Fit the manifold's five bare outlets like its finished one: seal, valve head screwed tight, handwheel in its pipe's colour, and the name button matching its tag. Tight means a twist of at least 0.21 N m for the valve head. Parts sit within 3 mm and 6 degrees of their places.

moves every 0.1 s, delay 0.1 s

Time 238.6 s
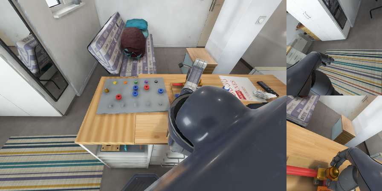C548 R589641417500600499517501599034t516523624i524571625m506572625r490541559l478541553e550609329 L373621242500600500570500429096t515512623i521394624m504394625r487393622l472396602e414605158 E455548

R501499499500452501500t500509498i500496499m500496498r500500505l500499505
R500498498501466501500t502520494i499492497m500492496r500501499l500501499
R499498498501481501500t503531487i498487495m500487493r500500497l501500497
Rt502531488r500500497l501501497
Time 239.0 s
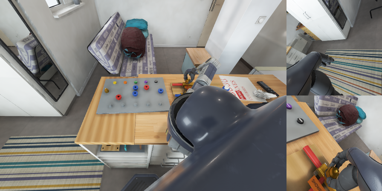C548 R589641417500600500458500591022t516529624i524565624m506567624r490541564l479540558e560597333 L373621242500600500570500429096t515512623i521394624m504394625r487393622l472396602e414605157 E455548

Ri498486496m500485495r500500497l501501498
R499497499500500500500t502530488r500500497l500500498
R499497500500503500500r500500497l500500498
R499498499500518500500t502531487m499485494l500500498
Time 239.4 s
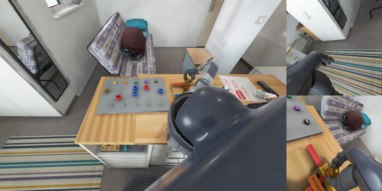C548 R589641417500600500455500589021t516529624i523565625m506566625r490541561l479540555e560597333 L373621242500600500570500429096t515512623i521394624m504394625r487393622l472396602e414605157 E455548

R499498499500533500500m499486494r500501497l500501498
R499498500500541500500
R499498500500545500500
R499498500501544500500r499501498l500501498
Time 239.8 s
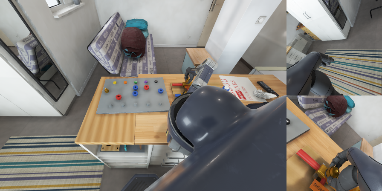C548 R589641417499600499503501600021t515529624i524564625m505566625r490541558l479541552e550609328 L373621242500600500570500429096t515512623i521394624m504394625r487393622l472396602e414605158 E455548

R500498500501540499500
R500497499500536499500
R501497499500532500500
R502497499500527500500t508530488m500483493r500501500
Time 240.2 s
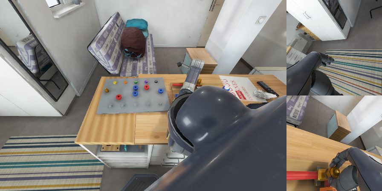C548 R589641417500600500557500582021t510530623i524564625m506568625r490542556l478542551e543612328 L373621242500600500570500429096t515512623i521394624m504394625r487393622l472396602e414605157 E455548

R502497498500523499500
R502497498500520499500t511530488i498489496
R502498497500518500500
R503497496500516500500
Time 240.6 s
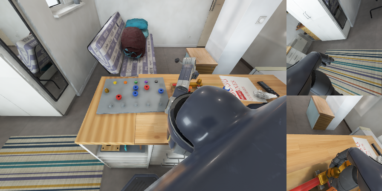C548 R589641418500600500581500559020t511530623i524562624m507568625r490543556l478542551e541610330 L373621242500600500570500429096t515512623i521394624m504394625r487393622l472396602e415605157 E455548

R503498496499514500500
R503498496499512500500t512530488m498481492
R503497495500510499500
R503497495500506499500
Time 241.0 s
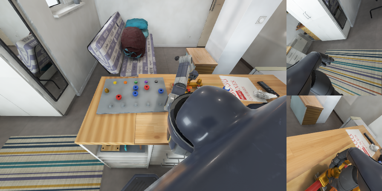C548 R589641418500600500590500544020t510530623i524561624m507569625r490543556l478542551e540607333 L373621242500600500570500429096t515512623i521394624m504394625r487393622l472396602e415605157 E455548

Rt513530487
R503497495499502500500
hold
R500498498500500500500t514530487m498480491
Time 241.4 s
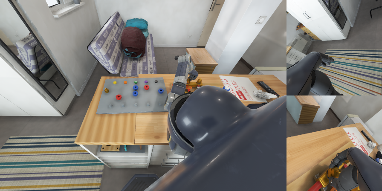C548 R589641418500600500591500541020t511531623i524561624m507569625r490543556l478542551e540606333 L373621242500600500570500429096t515512623i521394624m504394625r487393622l472396602e415605157 E455548

hold
R501498497
hold
Rt502525489i498489496m499476490
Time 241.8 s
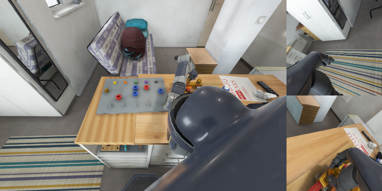C548 R588641419500600501591500542006t525542620i523559623m506568625r490543556l478542551e540606333 L373621242500600500570500429096t515512623i521394624m504394625r487393622l472396602e414605157 E455548

Rt493511496m500483494
Ri499490497
Rt493511495i499489497m499484493
Rt496510495m498483493
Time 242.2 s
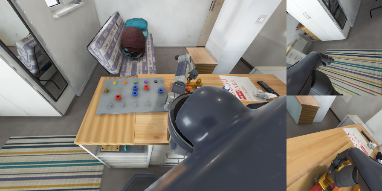C548 R589641419500600501591499541000t526551617i523558624m507564625r490543556l478542551e539606333 L373621242500600500570500429096t515512623i521394624m504394625r487393622l472396602e414605156 E455548

Rt495503498i498494498m498487495r500500501l500500501
Rt492486504i499505501m499498498r500499504l501497503
Rt490471506i501515502m500507500r500498508l501498507
Rt489468507i501516502m500509500r500498507l501498507
Rt487466506i501511501m500509500
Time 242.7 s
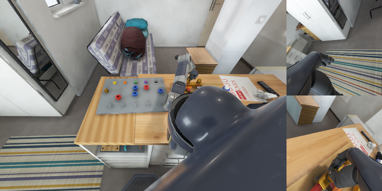C548 R589639419500600501591499541011t525542619i523567626m506568625r490541562l479539556e539606333 L373621242500600500570500429096t515512623i521394624m504394625r487393622l472396602e414605156 E455548

Rt488475502r500500502
Rt497495501r500500502l500500501
Rt501504500m500499500l500500501
R501499498t503508500i500499499
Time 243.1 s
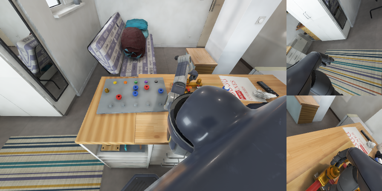C548 R589641418500600500591500541047t512513624i524574626m506575625r490540565l479539559e540606334 L373621242500600500570500429096t515512623i521394624m504394625r487393622l472396602e414605158 E455548

R502497496500501500500t502505500
R503492496500502500500
R501486497
R498476498
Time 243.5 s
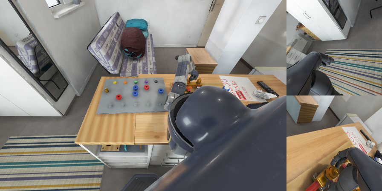C548 R589638418500600500592500540039t515520624i524573625m506573625r490540566l479539560e540606334 L373621242500600500570500429096t515512623i521394624m504394625r487393622l472396602e414605157 E455548

R494466499500498500500
R483461498500495500500
R470462496500492500500t500499500i500501500m500501500
R458471494500489500500
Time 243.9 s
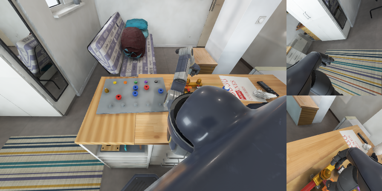C548 R584624417500600500590500544039t515520624i524573625m506573625r490540566l479539560e537604336 L373621242500600500570500429096t515512623i521394624m504394625r487393622l472396602e414605157 E455548

R450483494500487500500
R448493494499486500500m500501500
R447500494499486501500
R447505495500486501500
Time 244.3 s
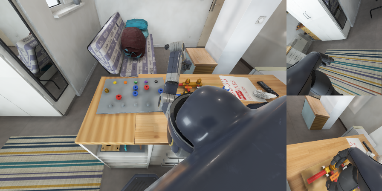C548 R562617415501600500579499561041t515519624i524574625m506575625r490540566l479539560e529609333 L373621242500600500570500429096t515512623i521394624m504394625r487393622l472396602e414605157 E455548

R448507494500486500500
R447507494500486500500
R447507494500486501500
R447508494499485501500
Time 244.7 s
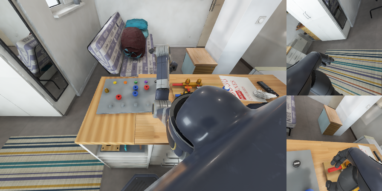C548 R538621413501600501564499577041t515519624i524574625m506575625r490540566l479539560e521614327 L373621242500600500570500429096t515512623i521394624m504394625r487393622l472396602e414605157 E455548

R448508495500486500500
R448508495500486500500
R448507494500486501500
R448507494500486501500
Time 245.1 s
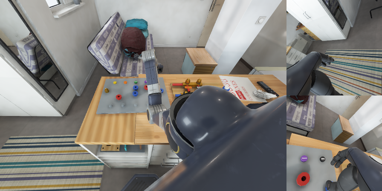C548 R514624411501600500546500589041t515519624i524574625m506575625r490540566l479539560e516617323 L373621242500600500570500429096t515512623i521394624m504394625r487393622l472396602e415605157 E455548

R448507495500486500500
R447507495500486500500
R447507494500486501500
R448507495500486501500
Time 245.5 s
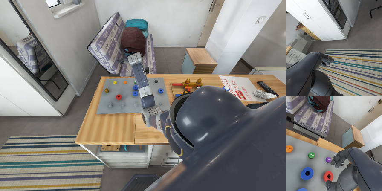C548 R490628409501600500525500597041t515519624i524574625m506575625r490540566l479539560e510617321 L373621242500600500570500429096t515512623i521394624m504394625r487393622l472396602e415605157 E455548

R448508495500486500500
R448508494500486500500
R448507494500486501500
R448507495501485501500
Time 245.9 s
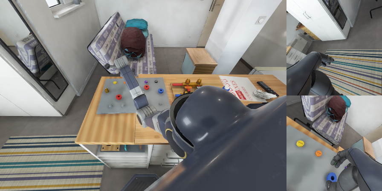C548 R467632407501600500504500600041t515519624i524574625m506575625r490540566l479539560e503614321 L373621242500600500570500429096t515512623i521394624m504394625r487393622l472396602e415605157 E455548

R448508495501486501500
R450508495500488501500
R452509495500489500500
R458509495500493500500
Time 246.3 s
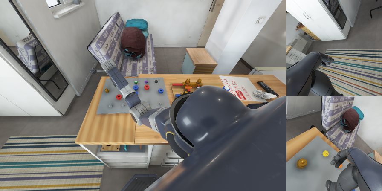C548 R443636405500600500483500599041t515519624i524574625m506575625r490540566l479539560e496608323 L373621242500600500570500429096t515512623i521394624m504394625r487393622l472396602e415605157 E455548

R466509496500496501500
R476509498
R486510498
R494506499
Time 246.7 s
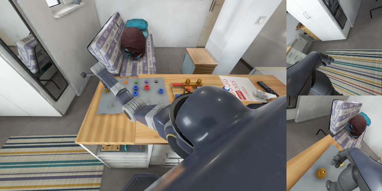C548 R429640404500600499478501597041t515519624i524574625m506575625r490540566l479539560e490603323 L373621242500600500570500429096t515512623i521394624m504394625r487393622l472396602e415605157 E455548

R499501500
hold
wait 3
R502500500
R502500501
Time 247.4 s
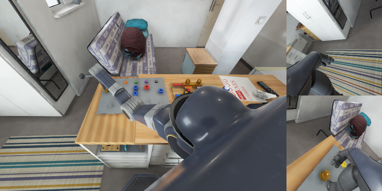C548 R428641403500600500478500598041t515519624i524574625m506575625r490540566l479539560e490603323 L373621242500600500570500429096t515512623i521394624m504394625r487393622l472396602e415605157 E455548

hold
R502499500
hold
hold
R502507500
